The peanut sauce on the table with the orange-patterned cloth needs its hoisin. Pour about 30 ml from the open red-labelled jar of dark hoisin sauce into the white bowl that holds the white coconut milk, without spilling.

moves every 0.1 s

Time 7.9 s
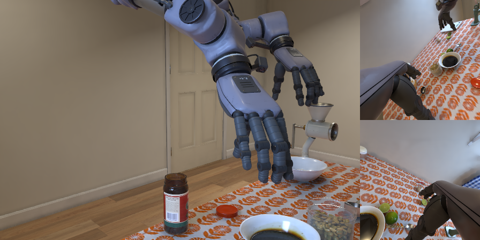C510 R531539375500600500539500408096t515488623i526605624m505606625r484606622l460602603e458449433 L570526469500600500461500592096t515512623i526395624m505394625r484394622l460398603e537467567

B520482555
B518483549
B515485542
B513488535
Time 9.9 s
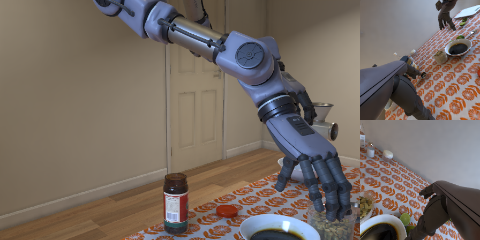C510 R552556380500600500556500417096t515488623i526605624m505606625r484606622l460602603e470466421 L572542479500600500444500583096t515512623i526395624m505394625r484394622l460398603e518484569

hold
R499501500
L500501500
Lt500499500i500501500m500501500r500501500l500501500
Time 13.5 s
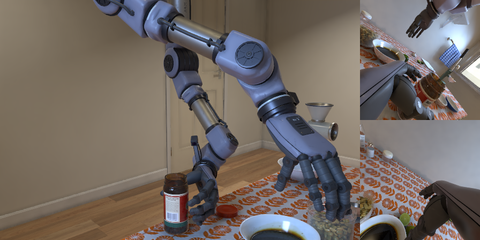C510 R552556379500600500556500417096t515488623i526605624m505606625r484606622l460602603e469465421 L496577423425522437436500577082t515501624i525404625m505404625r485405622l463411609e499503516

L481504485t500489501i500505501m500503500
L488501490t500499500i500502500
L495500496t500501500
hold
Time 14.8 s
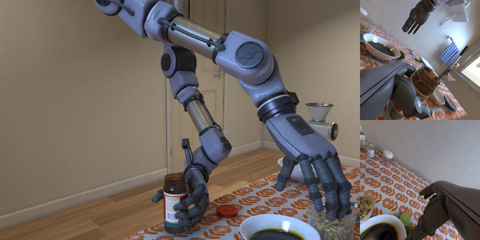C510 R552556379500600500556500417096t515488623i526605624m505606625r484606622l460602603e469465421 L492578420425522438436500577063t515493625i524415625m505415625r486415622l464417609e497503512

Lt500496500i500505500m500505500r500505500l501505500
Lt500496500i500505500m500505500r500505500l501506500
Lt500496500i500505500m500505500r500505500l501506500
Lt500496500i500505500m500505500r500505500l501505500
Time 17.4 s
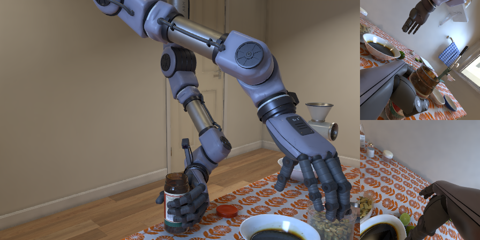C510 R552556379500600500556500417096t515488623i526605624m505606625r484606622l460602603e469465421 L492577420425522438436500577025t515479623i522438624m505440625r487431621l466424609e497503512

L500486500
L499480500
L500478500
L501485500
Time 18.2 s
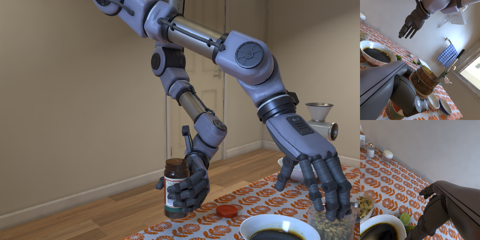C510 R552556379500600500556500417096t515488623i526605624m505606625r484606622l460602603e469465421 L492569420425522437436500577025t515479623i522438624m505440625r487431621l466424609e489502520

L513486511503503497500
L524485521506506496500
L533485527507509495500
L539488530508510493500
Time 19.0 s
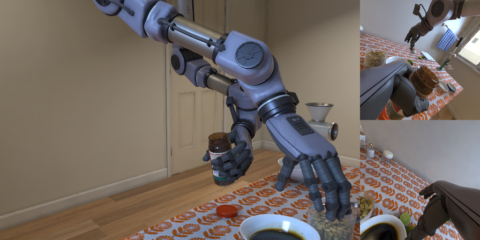C510 R552556380500600500556500417096t515488623i526605624m505606625r484606622l460602603e469465421 L521560445418546465457492590025t515479623i522438624m505440625r487431621l466424609e504500539

L542496531506511493500
L541497530506511493500
L541498530506511493500m500508497r500505499l500504500
L541499530505511493500
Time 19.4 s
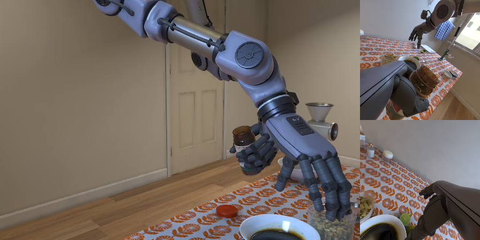C510 R552556380500600500556500417096t515488623i526605624m505606625r484606622l460602603e469465421 L538560459419556483471488595025t515479623i522438624m505440625r487431621l466424609e521496545

L542500529505511492500l500504500
L541500529505511492500l500504500
L542500529505512492500l500504500
L542501529504512491500r500505499l499504500
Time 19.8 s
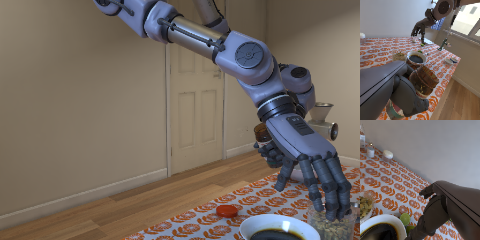C510 R552556380500600500556500417096t515488623i526605624m505606625r484606622l460602603e469465421 L554560471424564498484484597025t515479623i522438624m505441625r487432621l466425609e536490545

L542502528504512491500l499504500
L541503528504513491500l499504500
L542504527504513490500r500506498l499504500
L543504527503513489500l499504500
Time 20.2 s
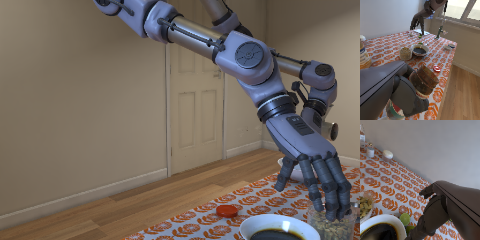C510 R552556379500600500556500417096t515488623i526605624m505606625r484606622l460602603e469465421 L575563485436575517502480598025t515479623i522438624m505441625r487432621l466425609e546486539

L542504527503514489500l499504500
L540505526502514488500l499504500
L538506523502514487500l499504500
L536507522502514487500l499504500
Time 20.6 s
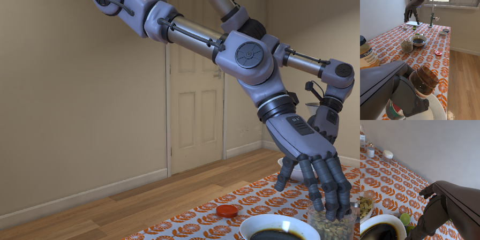C510 R552556380500600500556500417096t515488623i526605624m505606625r484606622l460602603e469465421 L592565497454584530517475595025t515479623i522438624m505441625r487432621l466425609e554482529

L534507519501515487500l499504500
L530507516500514486500i499517495l499504500
L525507512499513485500l499504500
L518507508499513484500t502471493r500504499l500503500
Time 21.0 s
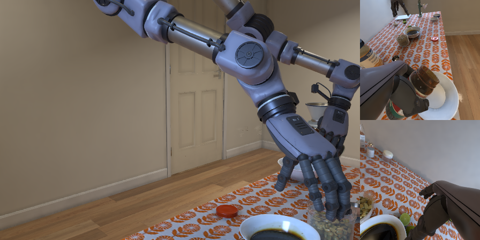C510 R552556380500600500556500417096t515488623i526605624m505606625r484606622l460602603e469465421 L605569504477590536531471591025t515479623i522438625m505441625r487432621l466425609e559479522

L512506503498512484500
L506505500497510484500
L502504498496508484500
L500503497496507483500
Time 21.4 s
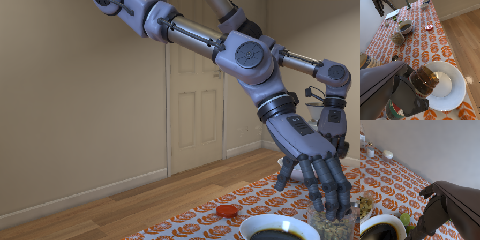C510 R552556379500600500556500417096t515488623i526605624m505606625r484606622l460602603e469465421 L608571504501594534536468587025t515479623i522437625m505440625r487432622l466424609e552483534

L498502497495505483500
L499500499495502485500
L499499500496500489500
L500499500497500493500
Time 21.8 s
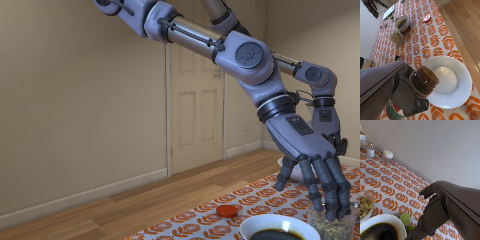C510 R552556380500600500556500417096t515488623i526605624m505606625r484606622l460602603e469465421 L608571503523593529533465588025t515479623i522437625m505440625r487432622l466424609e545484546

hold
hold
hold
hold
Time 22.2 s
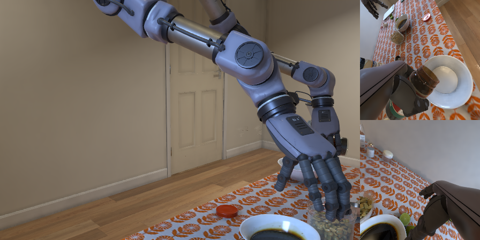C510 R552556379500600500556500417096t515488623i526605624m505606625r484606622l460602603e469465421 L608571503525593527532466588025t515479623i522437625m505440625r487432622l466424609e545484548

hold
hold
hold
hold
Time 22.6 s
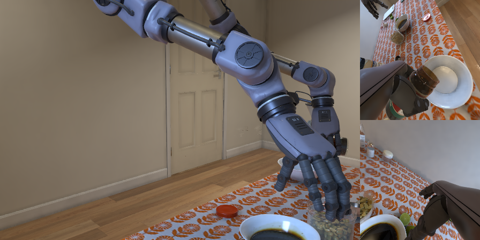C510 R552556379500600500556500417096t515488623i526605624m505606625r484606622l460602603e469465421 L609571503525593527532466588025t515479623i522437625m505440625r487432622l466424609e545484547

hold
L500498500498500495500
L499497501496500489500
L498497503496500486500
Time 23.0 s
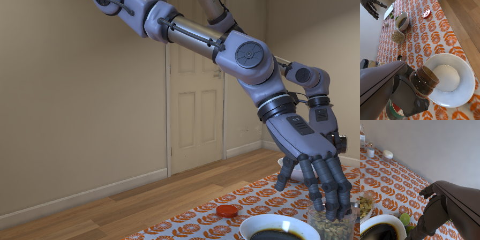C510 R552556380500600500556500417096t515488623i526605624m505606625r484606622l460602603e469465421 L609571503534591524529465589025t515479623i522437625m505440625r487432622l466424609e542483552

L498496503495500484500
L498494501495500485500
L497495501496500487500
L499496500497500492500
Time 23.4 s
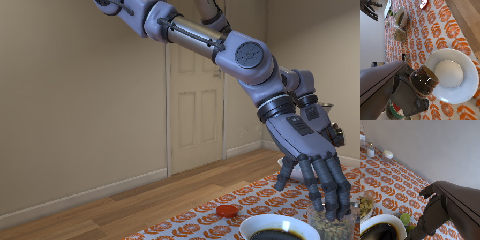C510 R552556380500600500556500417096t515488623i526605624m505606625r484606622l460602603e469465421 L609569503550584519522466591025t515479623i522437625m505440625r487432622l466424609e535483560

hold
hold
hold
hold
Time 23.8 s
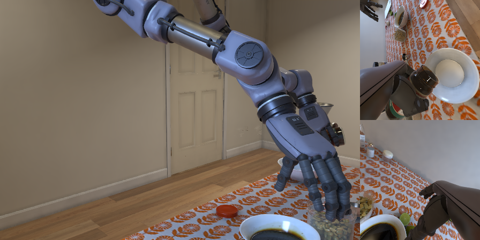C510 R552556379500600500556500417096t515488623i526605624m505606625r484606622l460602603e469465421 L609568503552583518521466592025t515479623i522437625m505440625r487432622l466424609e535483561

hold
hold
hold
hold
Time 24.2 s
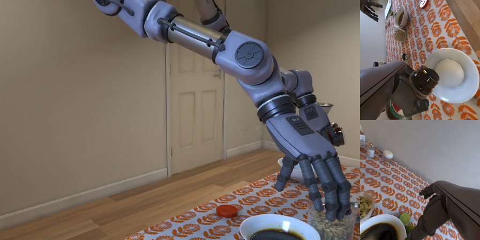C510 R552556379500600500556500417096t515488623i526605624m505606625r484606622l460602603e469465421 L609568503552583518521466592025t515479623i522437625m505440625r487432622l466424609e535483561

hold
hold
hold
hold
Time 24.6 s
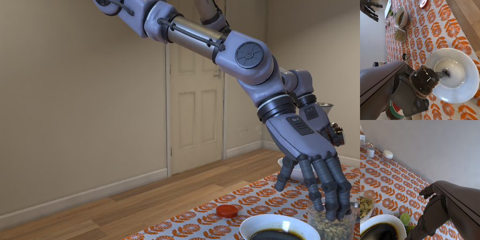C510 R552556380500600500556500417096t515488623i526605624m505606625r484606622l460602603e469465421 L609568503552583518521466592025t515479623i522437625m505440625r487432622l466424609e535483561

hold
hold
hold
hold
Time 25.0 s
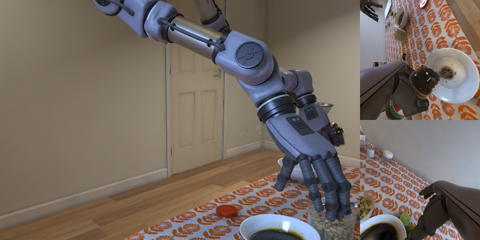C510 R552556380500600500556500417096t515488623i526605624m505606625r484606622l460602603e469465421 L609568503552583518521466592025t515479623i522437625m505441625r487432622l466424609e535483561

L500500500500500501500
L501502500502500505500
L502503499503500510500
L503503499504500512500
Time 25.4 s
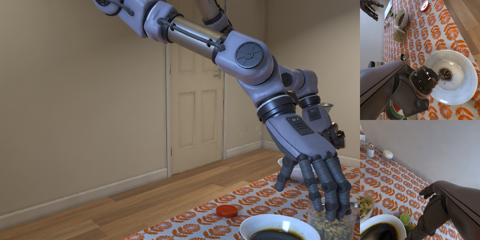C510 R552556379500600500556500417096t515488623i526605624m505606625r484606622l460602603e469465421 L609570503544587521525466591025t515479623i522437625m505441625r487432622l466424609e537483558

L503502499504500512500
L502502499503500510500
L502501499502500508500
hold
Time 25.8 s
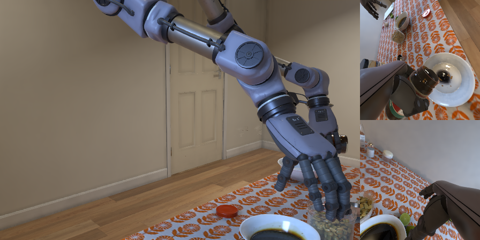C510 R552556379500600500556500417096t515488623i526605624m505606625r484606622l460602603e469465421 L609571503532592525529466589025t515479623i522437625m505441625r487432622l466424609e542483552

L500499500
L499499500500500500500
L500499500
hold
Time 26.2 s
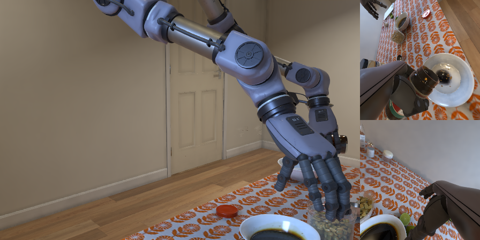C510 R552556380500600500556500417096t515488623i526605624m505606625r484606622l460602603e469465421 L609571503532592525530466589025t515479623i522437625m505441625r487432622l466424609e543483552

hold
hold
hold
hold
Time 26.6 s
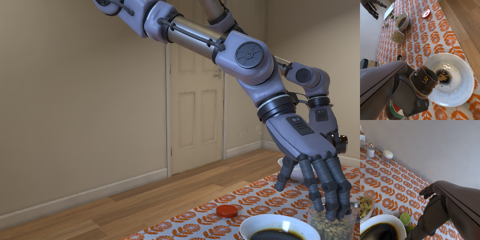C510 R552556379500600500556500417096t515488623i526605624m505606625r484606622l460602603e469465421 L609571503532592525529466589025t515479623i522437625m505441625r487432622l466424609e543483551

hold
hold
hold
hold
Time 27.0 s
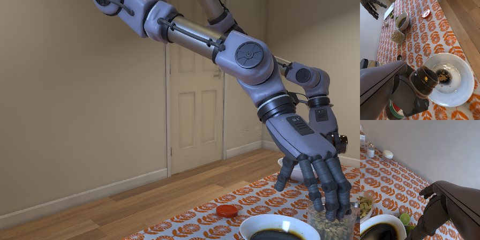C510 R552556379500600500556500417096t515488623i526605624m505606625r484606622l460602603e469465421 L609571503532592525529466589025t515479623i522437625m505441625r487432622l466424609e543483552

hold
hold
hold
hold
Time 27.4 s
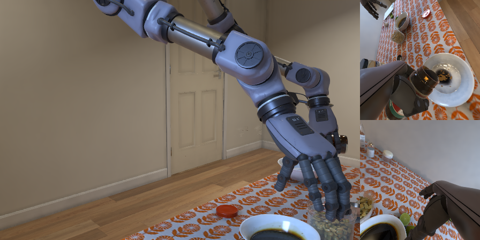C510 R552556379500600500556500417096t515488623i526605624m505606625r484606622l460602603e469465421 L609571503532592525529466589025t515479623i522437625m505441625r487432622l466424609e543483552

hold
hold
hold
L500498500499500495500
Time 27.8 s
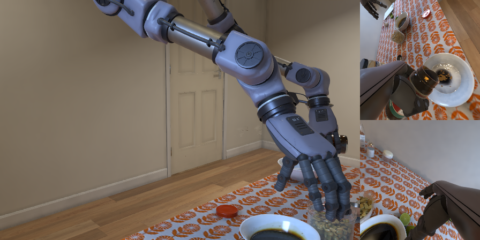C510 R552556379500600500556500417096t515488623i526605624m505606625r484606622l460602603e469465421 L609571503532591525529466589025t515479623i522437625m505440625r487432622l466424609e543483552

L499497500497500491500
L497496502496500488500
L497495502496500486500
L497495501496500486500
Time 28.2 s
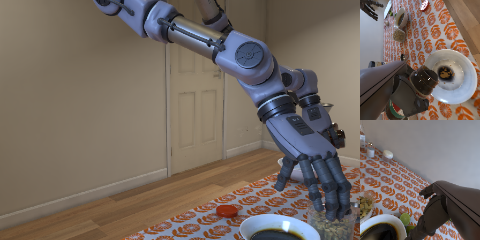C510 R552556380500600500556500417096t515488623i526605624m505606625r484606622l460602603e469465421 L609569503546586521523465591025t515479623i522437625m505441625r487432622l466424609e537483559

L497495500496500488500
L499496500497500493500
hold
hold
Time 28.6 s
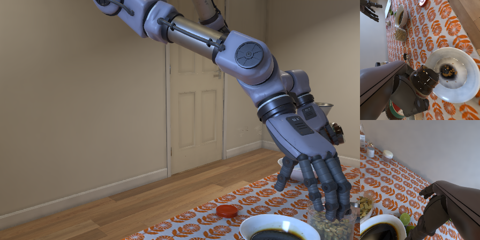C510 R552556379500600500556500417096t515488623i526605624m505606625r484606622l460602603e469465421 L608568503556581517520467592025t515479623i522437625m505441625r487432622l466424609e533483562

hold
hold
hold
hold
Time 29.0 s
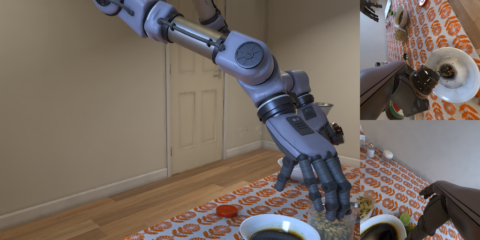C510 R552556379500600500556500417096t515488623i526605624m505606625r484606622l460602603e469465421 L608568503556581517520467592025t515479623i522437625m505441625r487432622l466424609e533483562

L500500500501500501500
L501502500502500506500
L503504499504500512500
L505504498505500515500
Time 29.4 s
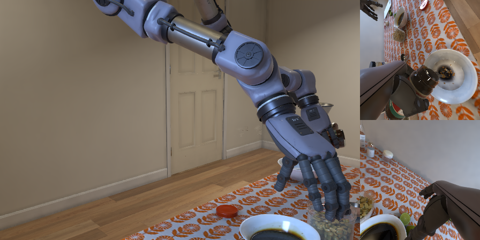C510 R552556380500600500556500417096t515488623i526605624m505606625r484606622l460602603e469465421 L609570503546586521524465591025t515479623i522437625m505441625r487432622l466424609e536483559

L503503498504500515500
L502502499503500512500
L501501500503500508500
L501500500502500505500
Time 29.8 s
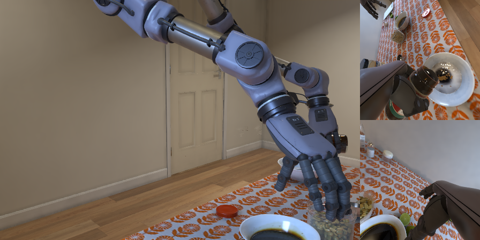C510 R552556379500600500556500417096t515488623i526605624m505606625r484606622l460602603e469465421 L609571503532591525529465589025t515479623i522437625m505441625r487432622l466424609e542483552

hold
hold
hold
L500499499
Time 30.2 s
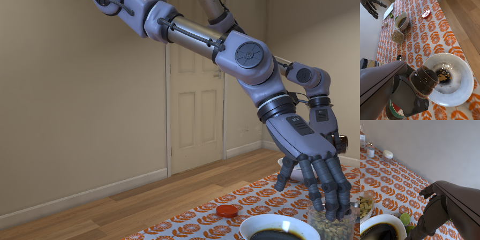C510 R552556380500600500556500417096t515488623i526605624m505606625r484606622l460602603e469465421 L609571503531592525530465589025t515479623i522437625m505441625r487432622l466424609e543483551

hold
hold
L500499500
hold
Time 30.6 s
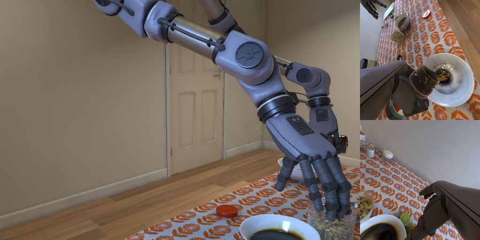C510 R552556379500600500556500417096t515488623i526605624m505606625r484606622l460602603e469465421 L609571503531592525530465589025t515479623i522437625m505441625r487432622l466424609e543483551

hold
hold
hold
hold
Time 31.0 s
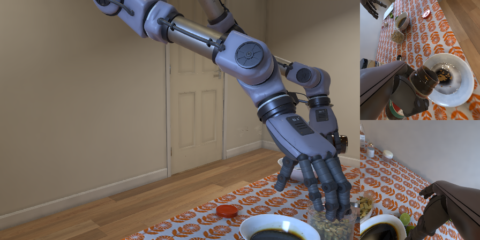C510 R552556379500600500556500417096t515488623i526605624m505606625r484606622l460602603e469465421 L609571503531592525530465589025t515479623i522437625m505441625r487432622l466424609e543483551

hold
hold
hold
hold
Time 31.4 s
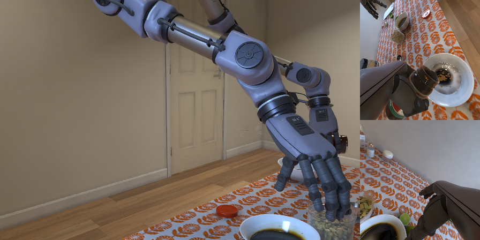C510 R552556379500600500556500417096t515488623i526605624m505606625r484606622l460602603e469465421 L609571503531592525530465589025t515479623i522437625m505441625r487432622l466424609e543483551

hold
hold
L501500500501500504500
L501500500503500509500
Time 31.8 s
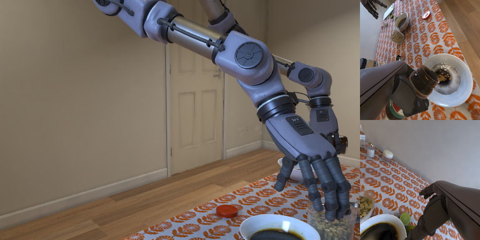C510 R552556380500600500556500417096t515488623i526605624m505606625r484606622l460602603e469465421 L609571503527593527531465589025t515479623i522437625m505441625r487432622l466424609e543484550

L502499499504499513500
L502499500505497516500
L502498502505495517500
L501496502504493517500
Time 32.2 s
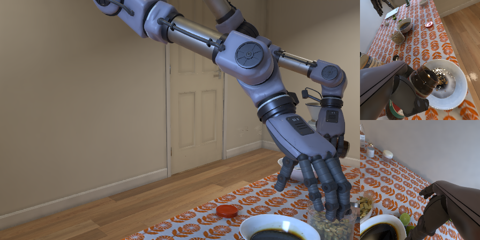C510 R552556379500600500556500417096t515488623i526605624m505606625r484606622l460602603e469465421 L608571504503594534534467588025t515479623i522437625m505441625r487432622l466424609e550483538

L498494501503491516500
L494493499503489515500
L488493495503488515500
L482493490502488514500
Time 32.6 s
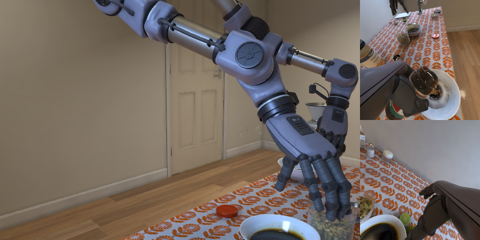C510 R552556379500600500556500417096t515488623i526605624m505606625r484606622l460602603e469465421 L604568503477591535527471592025t515479623i522437625m505441625r487432622l466424609e556481528

L476493486501488513500
L471492483501487513500
L466492480500486513500
L463493477499485513500
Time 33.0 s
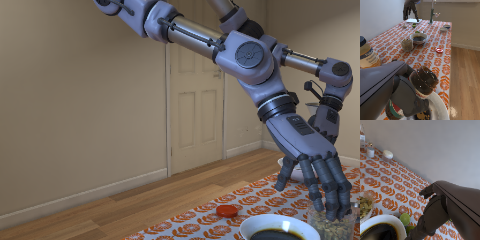C510 R552556379500600500556500417096t515488623i526605624m505606625r484606622l460602603e469465421 L589565495453584529513474596025t515479623i522437625m505441625r487432622l466424609e553483532

L461493475498486512500
L460493473497486511500
L459494473496486511500
L458496472496487511500
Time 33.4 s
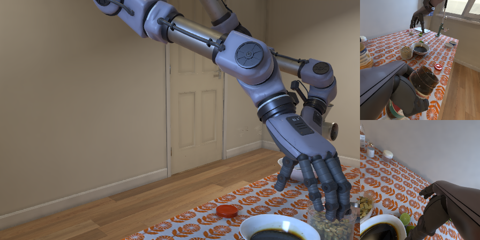C510 R552556380500600500556500417096t515488623i526605624m505606625r484606622l460602603e469465421 L571562483436575515498479598025t515479623i522437625m505441625r487432622l466424609e546486540

L457496470496487510500
L457497470496487510500
L458497471495487509500
L458498470495487508500
